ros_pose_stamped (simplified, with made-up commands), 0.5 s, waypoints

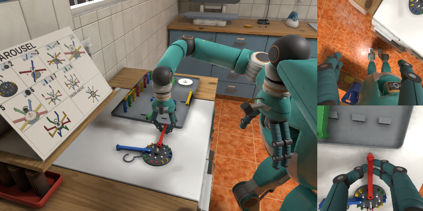R 505 -198 25, -4 2 -100, -91 42 5, 7, tips 0 -12 145, 12 13 146, -12 11 146. L 346 136 206, 0 0 -100, 0 -100 0, 126, tips 0 75 145, 12 -74 147, -12 -74 147. Base. Camera 707 483 589, -22 -82 -54, -97 26 -1
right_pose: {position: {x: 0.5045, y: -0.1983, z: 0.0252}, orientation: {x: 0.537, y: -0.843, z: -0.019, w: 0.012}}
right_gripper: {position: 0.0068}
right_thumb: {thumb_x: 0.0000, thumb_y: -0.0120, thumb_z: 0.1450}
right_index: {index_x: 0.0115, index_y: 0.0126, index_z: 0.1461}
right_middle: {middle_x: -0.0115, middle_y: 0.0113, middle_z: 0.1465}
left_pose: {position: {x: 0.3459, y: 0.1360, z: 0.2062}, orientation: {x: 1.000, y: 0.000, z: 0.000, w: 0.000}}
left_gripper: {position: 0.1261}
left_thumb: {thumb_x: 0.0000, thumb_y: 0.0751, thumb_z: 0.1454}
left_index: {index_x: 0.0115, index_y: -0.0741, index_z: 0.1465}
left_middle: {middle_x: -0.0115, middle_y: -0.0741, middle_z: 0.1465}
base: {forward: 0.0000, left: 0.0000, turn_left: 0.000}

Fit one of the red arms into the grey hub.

right_pose: {position: {x: 0.5047, y: -0.1983, z: 0.0191}, orientation: {x: 0.537, y: -0.843, z: -0.019, w: 0.011}}
right_gripper: {position: 0.0000}
right_thumb: {thumb_x: 0.0000, thumb_y: 0.0011, thumb_z: 0.1390}
right_index: {index_x: 0.0115, index_y: 0.0021, index_z: 0.1421}
right_middle: {middle_x: -0.0115, middle_y: -0.0002, middle_z: 0.1416}
left_pose: {position: {x: 0.3460, y: 0.1360, z: 0.2062}, orientation: {x: 1.000, y: 0.000, z: 0.000, w: 0.000}}
base: {forward: 0.0001, left: 0.0002, turn_left: 0.000}
